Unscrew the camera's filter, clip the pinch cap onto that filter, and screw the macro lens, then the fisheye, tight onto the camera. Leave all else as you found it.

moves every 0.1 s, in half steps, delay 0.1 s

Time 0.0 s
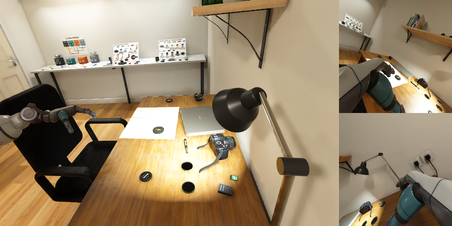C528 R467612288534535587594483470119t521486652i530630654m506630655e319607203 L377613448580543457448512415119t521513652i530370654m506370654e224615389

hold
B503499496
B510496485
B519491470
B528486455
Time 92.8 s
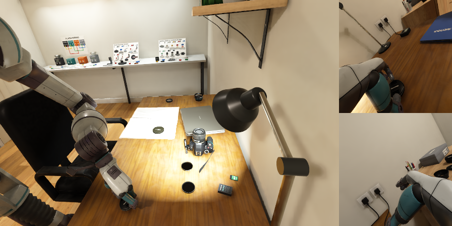C528 R477612218583535543551483416119t521486652i530630654m506630655e310607250 L447652356508600505419503559029t524475635i524408637m509444579e371600472

L498500495
L497504499498500501500
L498506501495500504500
L501506502492500506500
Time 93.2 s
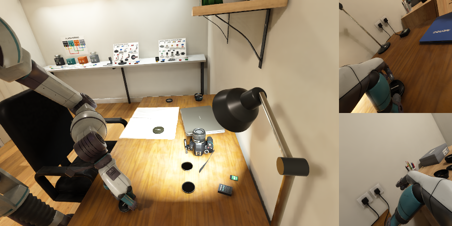C528 R477612218583535543551483416119t521486652i530630654m506630655e310607250 L447653355507600504419503559029t524475635i524408637m509444579e371600472

L503506501490500507500
L501506502492500506500
L501508502495500504500
L500500500500500500500
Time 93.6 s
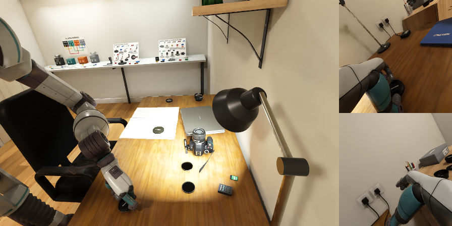C528 R477612218583535543551483416119t521486652i530630654m506630655e310607250 L447653355503600498419503559029t524476635i524408636m509444579e370599474

hold
L500500500500500500500
hold
hold
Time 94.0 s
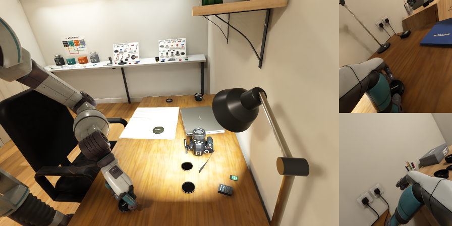C528 R477612218583535543551483416119t521486652i530630654m506630655e310607250 L447653355503600499419503559029t524476635i524408636m509444579e370599474

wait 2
L500500500498500501500
hold
L497500499
L495500498
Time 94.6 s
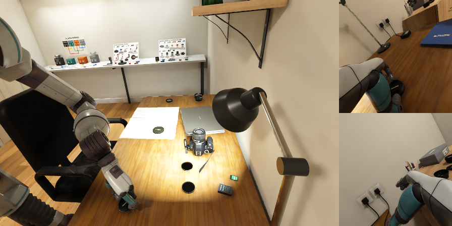C528 R477612218583535543551483416119t521486652i530630654m506630655e310607250 L447653355503600498419504559029t524476635i524408636m509444579e370599474

L494500496
L494500496
hold
L498502501
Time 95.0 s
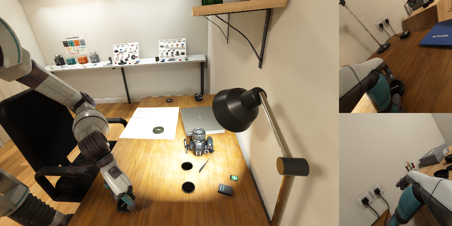C528 R477612218583535543551483416119t521486652i530630654m506630655e310607250 L446653354503600498419504559029t524476635i524408636m509444579e370599473

L500504500
L500506500
L500508500
L500500500
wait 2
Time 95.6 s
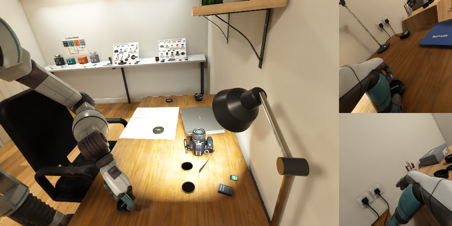C528 R477612218583535543551483416119t521486652i530630654m506630655e310607250 L446653354503600498419504559029t524476635i524408636m509444579e370599473

hold
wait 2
L500498500
L500494500
L500494500
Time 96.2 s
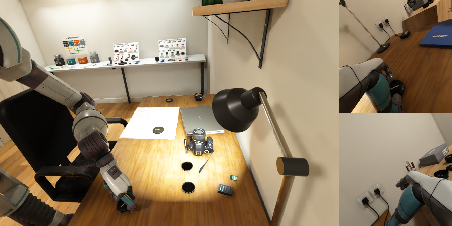C528 R477612218583535543551483416119t521486652i530630654m506630655e310607250 L446653354503600498419504559029t524476635i524408636m509444579e370599473

L498494501
hold
L497498499
hold
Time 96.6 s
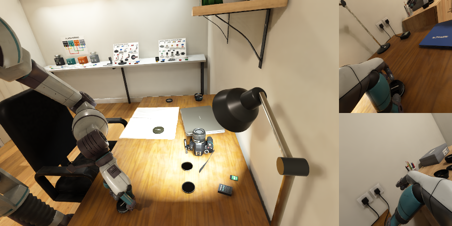C528 R477612218583535543551483416119t521486652i530630654m506630655e310607250 L445652354503600498419504559029t524476635i524408637m509444579e370599474

hold
hold
L500502500
L500504500
L499506498
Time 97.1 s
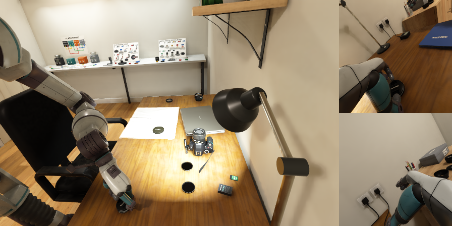C528 R477612218583535543551483416119t521486652i530630654m506630655e310607250 L445652354503600498419504559029t524476635i524408637m509444579e369599473

hold
hold
L497500499
hold
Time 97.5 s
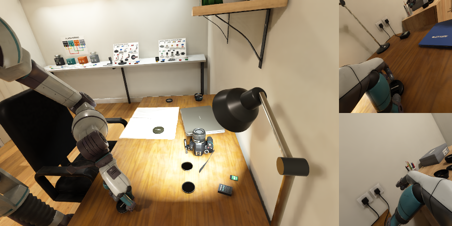C528 R477612218583535543551483416119t521486652i530630654m506630655e310607250 L445653354503600498419504559029t524476635i524408637m509444579e369599473

L497500497
L499502498
hold
L500504500
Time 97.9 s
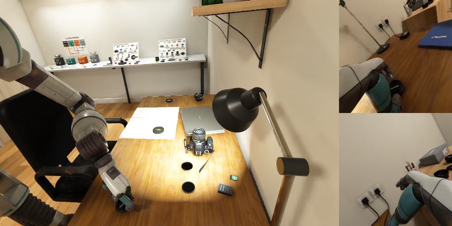C528 R477612218583535543551483416119t521486652i530630654m506630655e310607250 L445653354503600498419504559029t524476635i524408637m509444579e369600473

L500504500
L500506500
L500506500
L499506498
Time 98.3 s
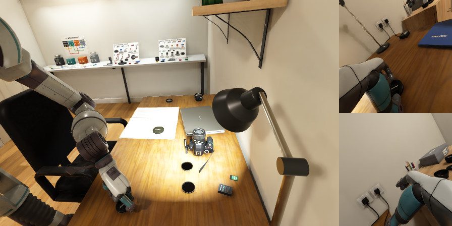C528 R477612218583535543551483416119t521486652i530630654m506630655e310607250 L445653354503600498419504559029t524476635i524408637m509444579e369600473

L500500500
hold
hold
hold
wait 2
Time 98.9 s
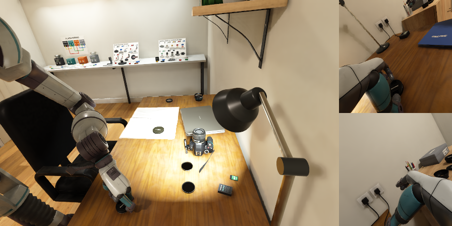C528 R477612218583535543551483416119t521486652i530630654m506630655e310607250 L445653354503600498419503559029t524476635i524408637m509444579e369600473

Lt501495499
Lt500498499i500502499
Lt500500501i500500501
Lt500501501i500499501
Lt499501502i500499502
Lt497501503i499499503
Lt499502504i499498504
Lt498506510i498498508m500500501
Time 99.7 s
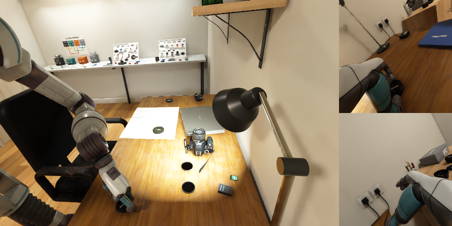C528 R477612218583535543551483416119t521486652i530630654m506630655e310607250 L445653354503600498419504559033t522478639i523405640m509444579e369600473

Lt498508511i498497510m500501506
Lt499504507i498495509m500502509
Lt498506503i499496503m500502509
Lt499508501m500500507
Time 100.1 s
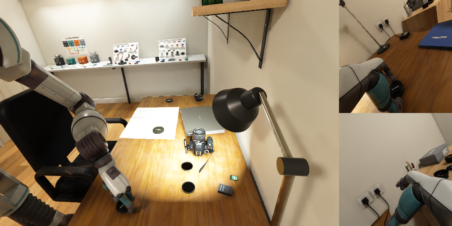C528 R477612217583535543551484415119t521486652i530630654m506630655e310607250 L445652353502600498419503559036t520479648i521400651m509446588e370600473

Lt498505499i501499498
Lt498504498i500500499m500500503
Lt498505498
L499506503t499506499m500500501
